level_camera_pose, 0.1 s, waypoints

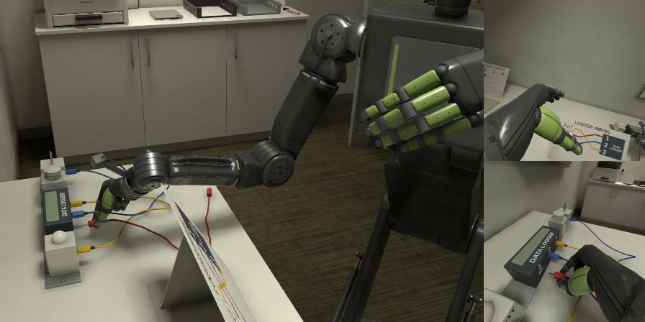R -318 670 1027, -47 86 -18, -34 1 94, 1, tips 15 36 125, 16 59 126, 6 45 63, -10 43 55, -22 42 51. L 186 226 589, -66 65 39, 62 17 77, 96, tips 15 12 123, 21 -106 124, 4 -106 125, -13 -107 122, -28 -104 102. Base. Camera 719, 1 45 89, 100 -2 0
R421668507453586482466501594001t500500500i500500500m500500500r500500500l500500500 L547557397434565539562517577096t500500500i500500500m500500500r500500500l500500500 B500500500

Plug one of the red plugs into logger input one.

R420668507452586483467501594000t501512496i502488496l501499501 L546557397
